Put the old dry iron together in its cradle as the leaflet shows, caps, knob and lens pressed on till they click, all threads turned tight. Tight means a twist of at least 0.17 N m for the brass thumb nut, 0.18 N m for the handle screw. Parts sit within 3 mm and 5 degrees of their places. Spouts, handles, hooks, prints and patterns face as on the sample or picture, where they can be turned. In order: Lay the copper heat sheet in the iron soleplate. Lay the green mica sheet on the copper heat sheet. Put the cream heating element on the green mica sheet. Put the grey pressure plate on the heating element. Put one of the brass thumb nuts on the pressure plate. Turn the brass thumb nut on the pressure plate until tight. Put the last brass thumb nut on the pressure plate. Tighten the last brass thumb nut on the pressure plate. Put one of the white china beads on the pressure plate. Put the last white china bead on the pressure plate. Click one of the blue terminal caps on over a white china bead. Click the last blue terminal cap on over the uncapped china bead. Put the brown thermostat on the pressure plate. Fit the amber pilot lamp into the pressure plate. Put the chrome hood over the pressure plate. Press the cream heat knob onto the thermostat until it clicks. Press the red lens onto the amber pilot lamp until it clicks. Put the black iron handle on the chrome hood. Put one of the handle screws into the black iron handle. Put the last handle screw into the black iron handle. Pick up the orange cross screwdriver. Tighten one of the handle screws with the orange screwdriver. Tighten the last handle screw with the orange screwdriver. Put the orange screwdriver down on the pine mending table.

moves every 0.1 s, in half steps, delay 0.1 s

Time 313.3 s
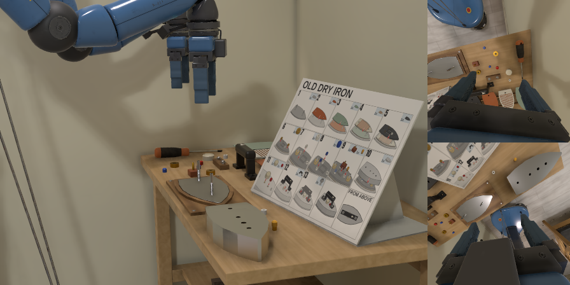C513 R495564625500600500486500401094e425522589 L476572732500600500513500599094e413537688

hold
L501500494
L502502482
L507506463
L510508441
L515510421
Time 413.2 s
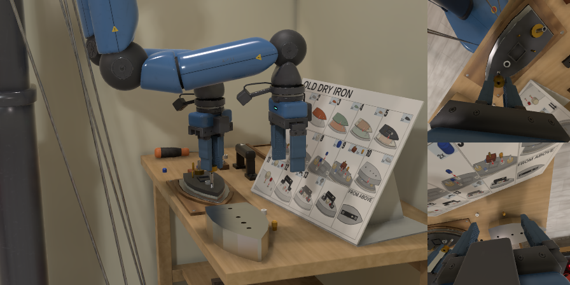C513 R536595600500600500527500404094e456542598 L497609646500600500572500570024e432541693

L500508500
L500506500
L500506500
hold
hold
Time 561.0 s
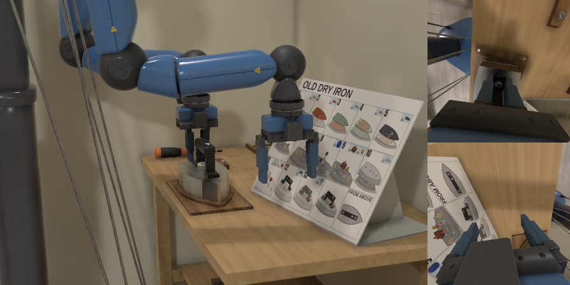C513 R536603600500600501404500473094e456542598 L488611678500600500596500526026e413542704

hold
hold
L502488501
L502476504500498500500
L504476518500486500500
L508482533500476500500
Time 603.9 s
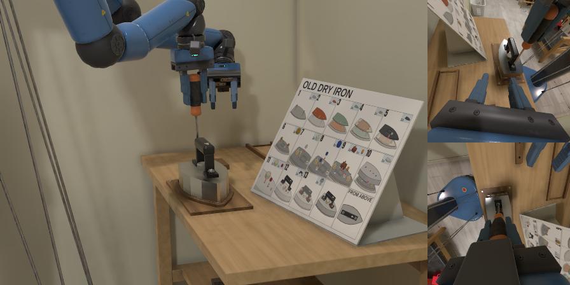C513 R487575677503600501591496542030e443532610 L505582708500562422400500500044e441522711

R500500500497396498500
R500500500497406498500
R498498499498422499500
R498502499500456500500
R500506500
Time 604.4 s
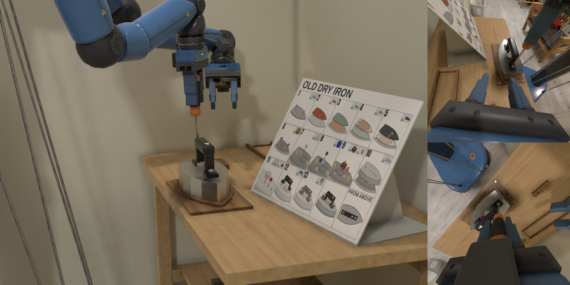C513 R487575677503600502529498596030e443532610 L505582708500562422400500500044e441522711

R500510500500504500500
R500512500500516500500
R500512500503540500500
R500510500503566500500
R500510500503588502500
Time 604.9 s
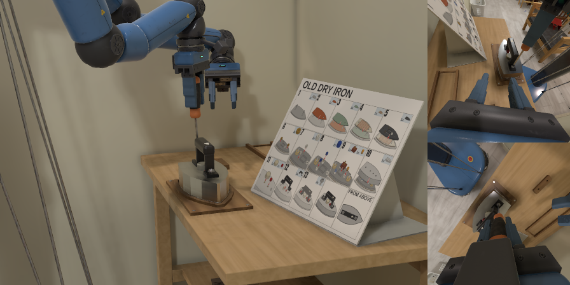C513 R487576677503600501553497585030e443532610 L504582707500563422400500500044e441522711

R502510501503602502500
R500510500504608501500
R500510500504610501500
R500510500504610501500
R500510500504610501500
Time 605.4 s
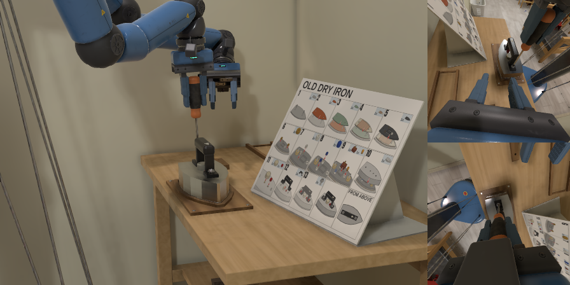C513 R487576677503600501599497511030e443532610 L504582708500563422400500500044e441522711

R500510500504610501500
R500510500504610501500
R500510500504610501500
R500510500504610501500
R500510500504610501500
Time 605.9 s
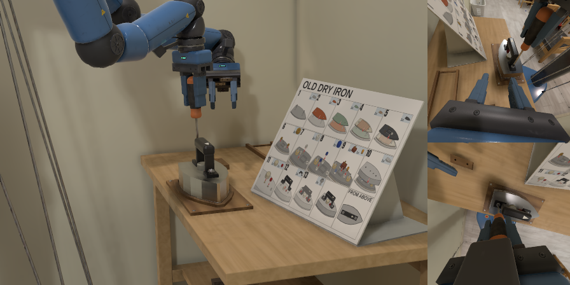C513 R487576677504600500552498414030e443532610 L504582708500563422400500500044e441522711

R500510500504610501500
R500510500504610501500
R500510500504610501500
R500510500504608501500
R500510500504610501500
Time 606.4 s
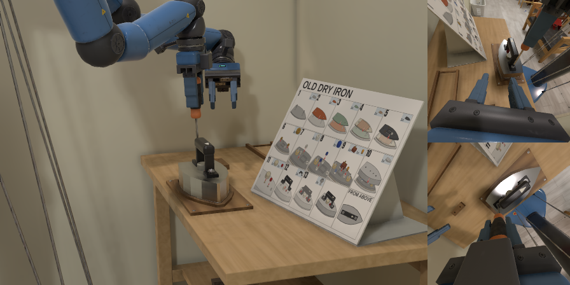C513 R487576677503600500463501407030e443532611 L504582708500563422400500500044e441522711

R500510500504610501500
R500510500504610501500
R500510500504610501500
R500510500504608501500
R500510500504596501500
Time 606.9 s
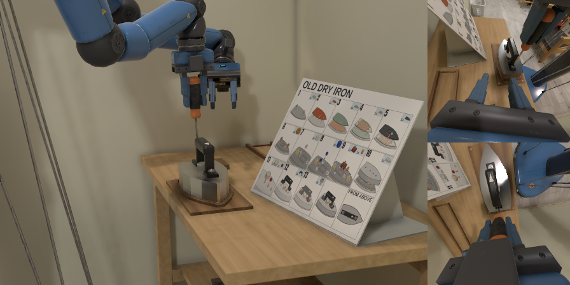C513 R487577677502600500401502485030e444532611 L504582708500563422400500500044e441522711

R500510500504578501500
R500510500503546500500
hold
R500510500500504500500
hold
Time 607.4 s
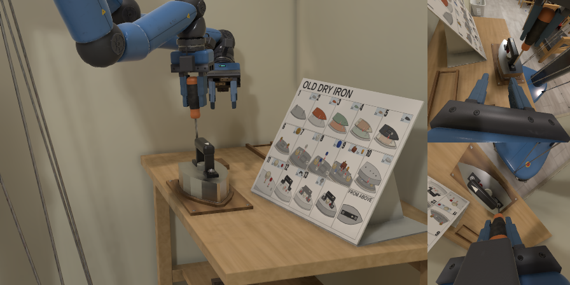C513 R487577677502600500405502531030e443532610 L504582708500563422400500500044e441522711

hold
R500500500502496501500
R500492500500484500500
R500490500500460500500
R500494500498436499500
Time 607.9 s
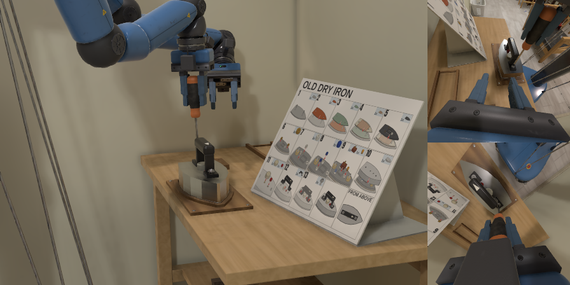C513 R487576677502600500401502516030e443532610 L505582708500562422400500500044e441522711

R498498499498414499500
R498498499497398500500
R498498499496392499500
R500500500497392498500
R500500500497394500500
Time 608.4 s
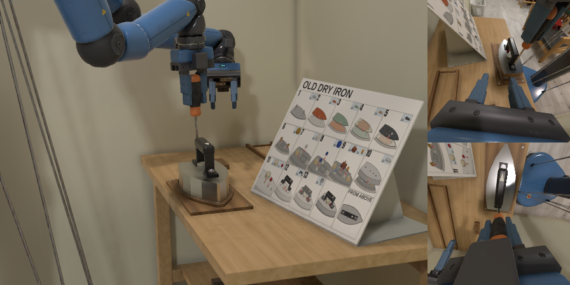C513 R487575676503600500429502430030e443532610 L505582708500562422400500500044e441522711

R500500500497392500500
R500498500497392498500
R498498499497392498500
R498500499496392499500
R500500500496392499500
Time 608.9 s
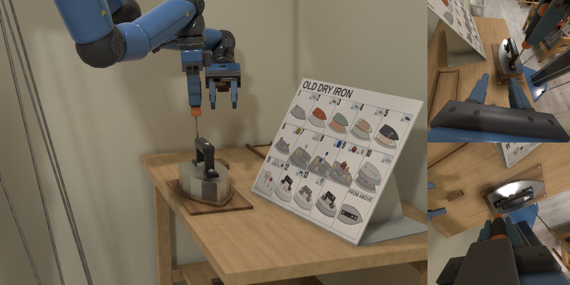C513 R487575676504600500514500401030e443532610 L505582708500562422400500500044e441522711

R500498500497392500500
R499498502497392500500
R500500500497392498500
R500500500497392498500
R498498499496394499500
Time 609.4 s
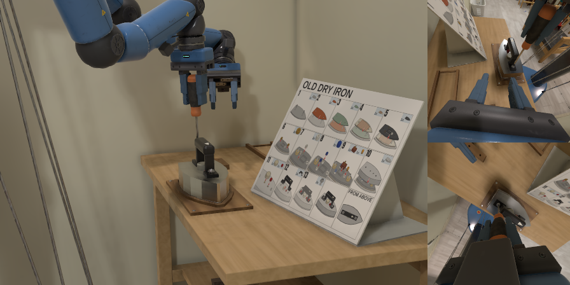C513 R487575677504600501596497471030e443532610 L505582708500562422400500500044e441522711

R500498500496392499500
R500500500498392499500
R500500500498392499500
R500498500496392499500
R500498500496394499500
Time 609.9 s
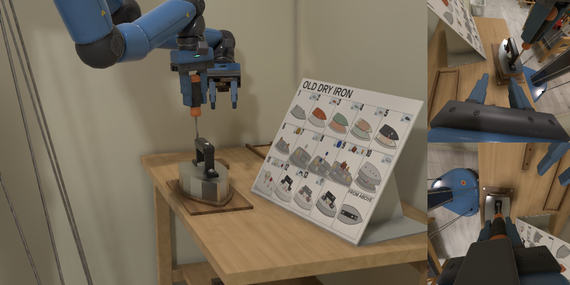C513 R487575677503600502581496559030e443532610 L505582708500562422400500500044e441522711

R498500499498406499500
R498500499498424499500
R500502500498456499500
R500506500
R500510500500504500500
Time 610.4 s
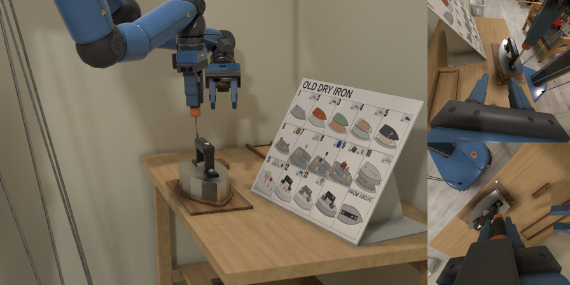C513 R487576677503600501527498596030e443532610 L505582708500562422400500500044e441522711

R500512500500516500500
R500510500503540500500
R500510500503566500500
R500510500504588501500
R500510500504602501500
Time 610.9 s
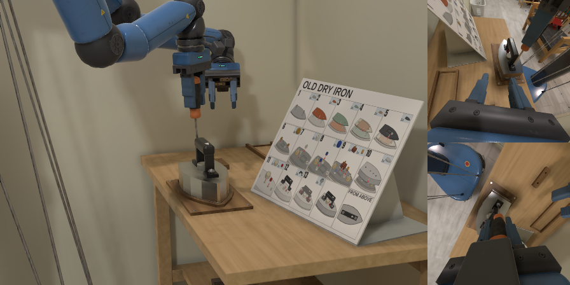C513 R487577677503600501560497580030e443532610 L504582707500563422400500500044e441522711

R500510500504608501500
R500510500504610501500
R500510500504610501500
R500510500504610501500
R501510498504610501500
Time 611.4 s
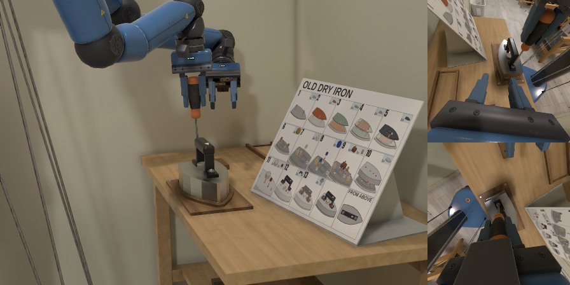C513 R487577677504600501599496490030e443532610 L504582708500563422400500500044e441522711

R501510498504610501500
R500510500504610501500
R500510500504610501500
R500510500504610501500
R500510500504610501500
